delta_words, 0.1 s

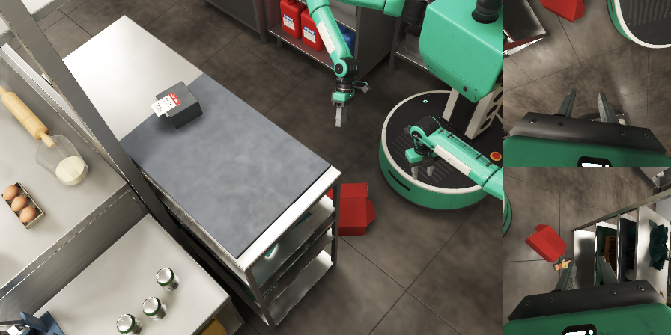R 143 1479 1067, -14 79 -60, -43 -59 -68, 44. L 405 1497 824, 7 96 -25, 98 -2 21, 43. Base. Camera 2161, -12 85 51, 99 14 0

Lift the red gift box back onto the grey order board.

R right 1 down 2 close 1 L down 2 away 1
